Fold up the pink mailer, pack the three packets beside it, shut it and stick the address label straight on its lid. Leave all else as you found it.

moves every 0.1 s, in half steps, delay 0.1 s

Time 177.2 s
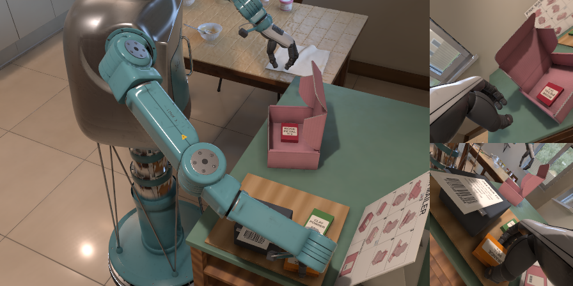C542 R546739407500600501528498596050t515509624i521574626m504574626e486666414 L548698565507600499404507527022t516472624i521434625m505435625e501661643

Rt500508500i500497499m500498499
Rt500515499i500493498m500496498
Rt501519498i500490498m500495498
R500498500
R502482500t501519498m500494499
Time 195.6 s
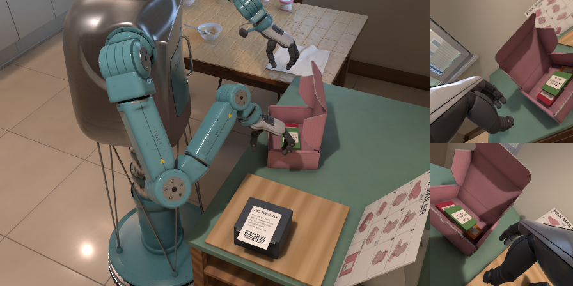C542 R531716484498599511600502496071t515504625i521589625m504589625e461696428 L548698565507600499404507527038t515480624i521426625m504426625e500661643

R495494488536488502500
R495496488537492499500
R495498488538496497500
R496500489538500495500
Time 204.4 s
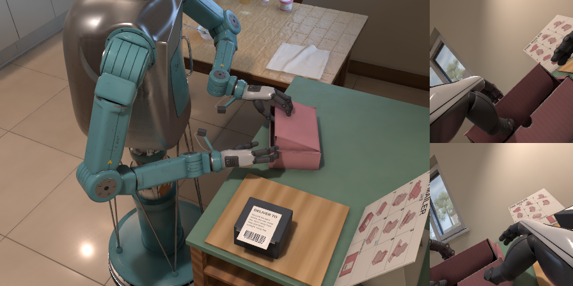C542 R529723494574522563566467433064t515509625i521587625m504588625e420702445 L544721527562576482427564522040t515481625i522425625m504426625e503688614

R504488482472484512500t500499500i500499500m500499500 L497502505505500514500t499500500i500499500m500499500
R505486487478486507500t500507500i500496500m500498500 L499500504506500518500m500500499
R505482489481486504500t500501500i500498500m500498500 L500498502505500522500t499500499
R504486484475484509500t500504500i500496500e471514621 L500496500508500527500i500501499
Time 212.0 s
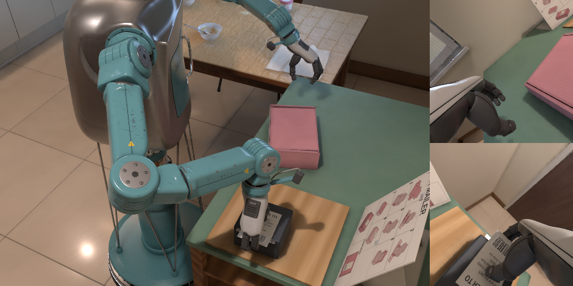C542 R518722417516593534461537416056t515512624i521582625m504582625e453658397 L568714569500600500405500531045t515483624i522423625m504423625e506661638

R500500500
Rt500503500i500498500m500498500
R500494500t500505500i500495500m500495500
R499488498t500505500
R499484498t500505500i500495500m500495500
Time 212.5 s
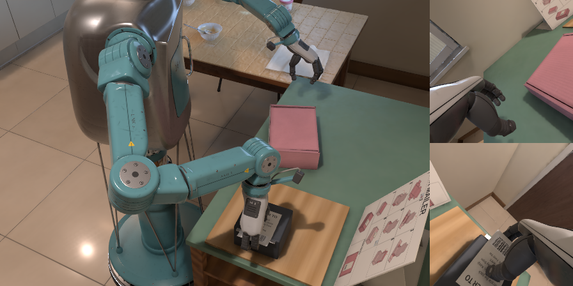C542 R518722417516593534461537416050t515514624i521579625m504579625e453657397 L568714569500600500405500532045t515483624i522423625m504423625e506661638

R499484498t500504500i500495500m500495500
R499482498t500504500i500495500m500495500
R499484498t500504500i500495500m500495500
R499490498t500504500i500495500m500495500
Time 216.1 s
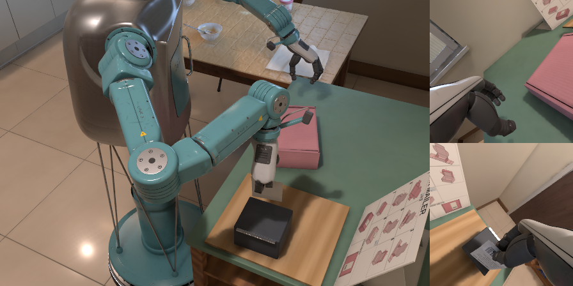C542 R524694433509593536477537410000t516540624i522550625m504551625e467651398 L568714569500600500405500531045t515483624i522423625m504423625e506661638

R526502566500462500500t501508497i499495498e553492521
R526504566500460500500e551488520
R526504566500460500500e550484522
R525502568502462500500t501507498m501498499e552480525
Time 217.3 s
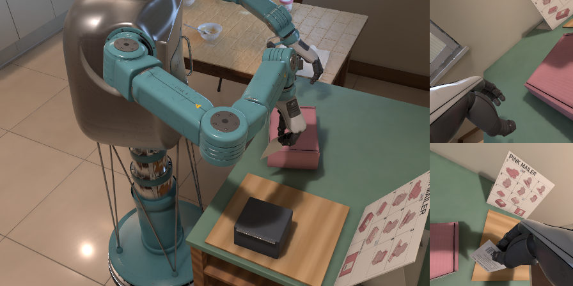C542 R539696478476592530556538427000t516540624i521551625m505551625e501646420 L568714569500600500405500531045t515483624i522423625m504423625e506661638

R525502568501462502500
R525502568501462502500
R525502568502462500500
R523502567502462500500
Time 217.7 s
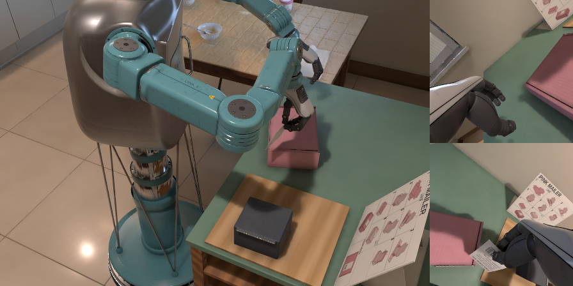C542 R544696490468592524572540444000t516540624i521551625m505551625e507646428 L568714569500600500405500531045t515483624i522423625m504423625e506661638

R523502567502462500500e529492552
R525502570502462500500
R525502570502462500500
R523502567502462500500
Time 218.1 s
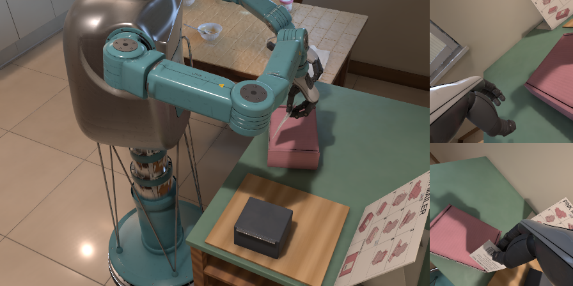C542 R549697505461591514585541467000t516540624i521551625m505551625e513645440 L568714569500600500405500531045t515483624i522423625m504423625e506661638

R522502563502464500500
R513502540502478500500
R505500514
hold
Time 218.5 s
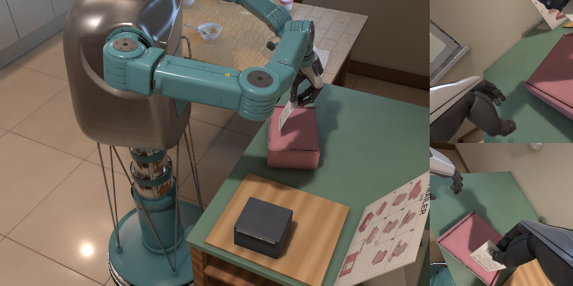C542 R553697517458590505590543488000t516540624i521551625m505551625e517645451 L568714569500600500405500531045t515483624i522423625m504423625e506661638

hold
hold
hold
R493514503502500500500
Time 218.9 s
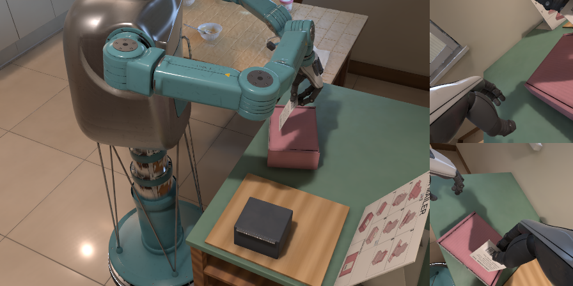C542 R553697517458591505590542489000t516540624i521551625m505551625e517645451 L568714569500600500405500532045t515483624i522423625m504423625e506661638

R489526504502498499500
R491532502
R498532500
R511530496
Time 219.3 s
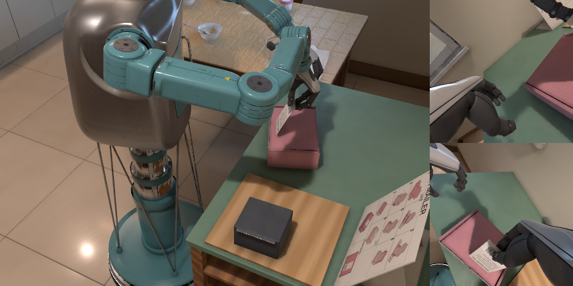C542 R551703517458591506590542490000t516540624i521551625m505551625e516649451 L568714569500600500405500532045t515483624i522423625m504423625e506661638

R526526496
R532524495
R531526497
R528530496
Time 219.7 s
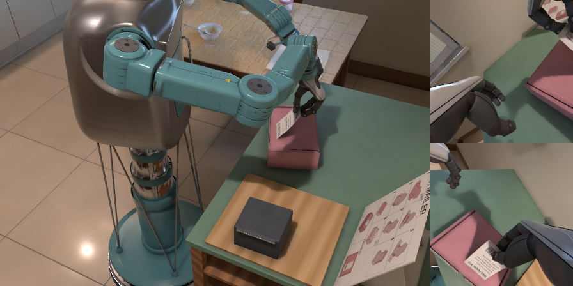C542 R556708516458591506590542490000t516540624i521551625m505551625e516651452 L568714569500600500405500531045t515483624i522423625m504423625e506661638

R523532497
R519536498e501508513
R517538498
R515538497
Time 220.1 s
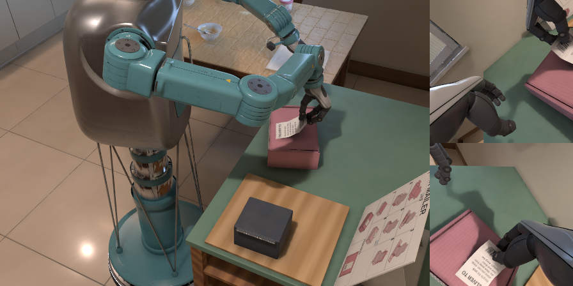C542 R561715516458591506590542490000t516540624i521551625m505551625e516653456 L568714569500600500405500532045t515483624i522423625m504423625e506661638

R511536498
R504522499
hold
R500502500
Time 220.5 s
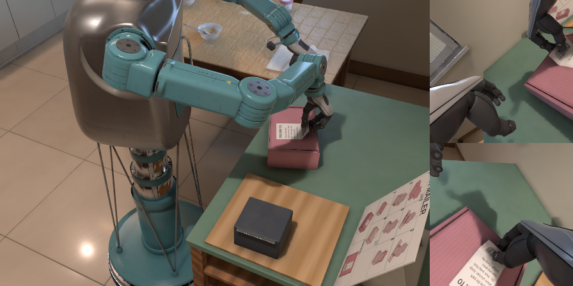C542 R563721516458591506590542490000t516540624i521551625m505551625e516656458 L568714569500600500405500532045t515483624i522423625m504423625e506661638

hold
R500500500500500498500t501505498i500496498m500499499
R496498501499500485500t500502500i500499500m500499500
R489498502497502470500t500499500i500501500m500501500
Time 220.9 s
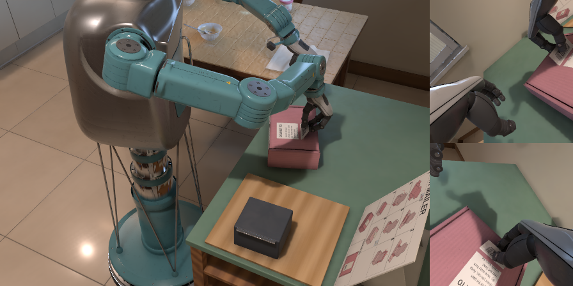C542 R563721516462592506592538490000t516539624i521551625m505552625e515656456 L568714569500600500405500531045t515483624i522423625m504423625e506661638

R483504502494500464500t500498500m500501500
R481512502494500464500t500498500i500502500m500502500
R479516501494500464500t500498500i500504500m500503500
R479518501494500464500t500495500i500511501m500507500
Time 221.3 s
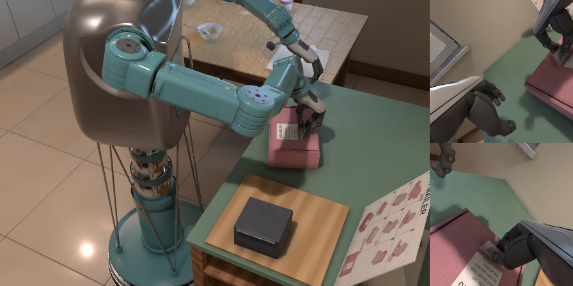C542 R561722516486599503598515488000t515537624i521550624m504553625e514657451 L568714569500600500405500532045t515483624i522423625m504423625e506661638

R481520502494500464500t500488499i500517501m500512500e493516494
R487518501496502466500t500482499i500525501m500516500
R494512499497502477500t500481500i500533502m500517501
R498512500496500491500t500482500i500538499m500518500
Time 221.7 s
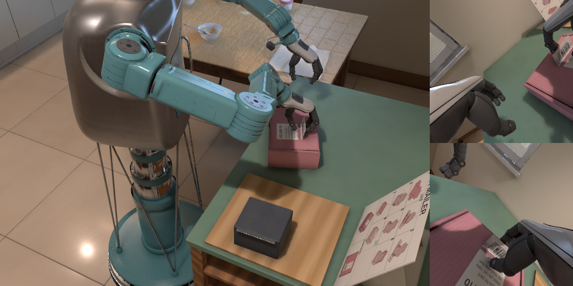C542 R559724516512599500599488488029t515524623i521568624m504570625e512661450 L568714569500600500405500532045t515483624i522423625m504423625e506661638

R502506499t500481501i500536496m500516500
Rt499475502i500531495
R505504497499502498500t499473501i500521496
Rt499478499i500492503
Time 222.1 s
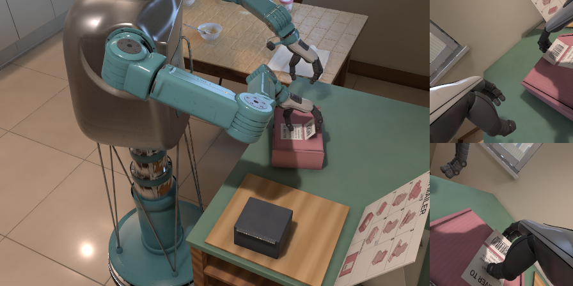C542 R560723516514599499598486488068t516512624i521604620m504585625e512661450 L568714569500600500405500532045t515483624i522423625m504423625e506661638

R498510500t499481498i501483505
R498510500t499492500
Rt500503501i500492502m500499500
R499508498t500517501i500490501m500496500
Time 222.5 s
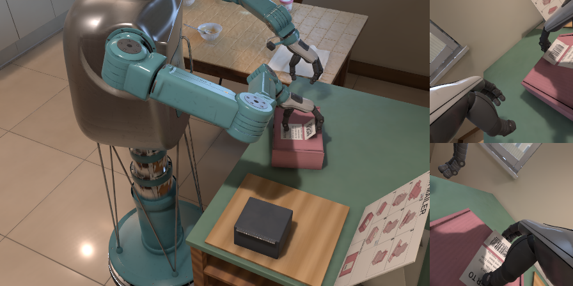C542 R560723516513599499598487488072t515500624i521588625m504586625e512661450 L568714569500600500405500531045t515483624i522423625m504423625e506661638

R500508498t501528499i499485500m500492499
Rt502533497i499482499m500490499
R505508497500500500500t501525496m500495499
R504506499500500502500t500505499i500499500m500501500
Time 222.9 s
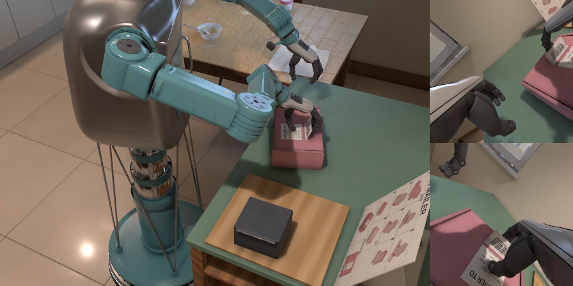C542 R560724516513599499598487488033t516527623i520572625m504577624e512661450 L568714569500600500405500532045t515483624i522423625m504423625e506661638

R496504499500500508500t499491502i501506501m500505501
R487504503503500515500t499482503i501509501m500502501 L500500500
R479508501502500519500t499475502i501512500m500506501
R477510503502500519500t499473500i500510500m500505500
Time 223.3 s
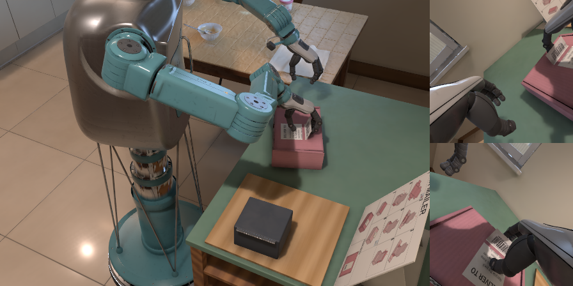C542 R558724516504600500599496488043t516521624i521578625m504580625e512661450 L568714569500600500405500531045t515483624i522423625m504423625e506661638

R481510502501500515500t499475499
R487508501t500494500i500504500m500502500
R492488500501500506500t500504500
R493464494t500508501m500499501e505474489
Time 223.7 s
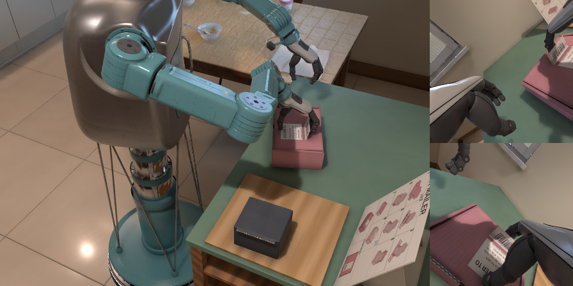C542 R555724516498600500599502488071t515501624i521587625m504587625e512660450 L568714569500600500405500531045t515483624i522423625m504423625e506661638

R492450465501496502500t500506500i500499500e498464456
R481454432500492502500m500499500e483466424
R477460414499490504500i500499500e472468411
R478460412499490504500i500499500e463466411
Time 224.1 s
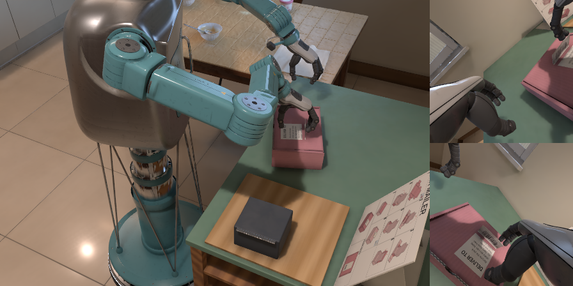C542 R552715507496600500600504491063t515508624i521586625m504586625e511655441 L568714569500600500405500532045t515483624i522423625m504423625e506661638

R477462414501492504500e457466414
R479460415501492504500e450464418
R479460415499490504500e443466421
R480462421500490502500e440468430
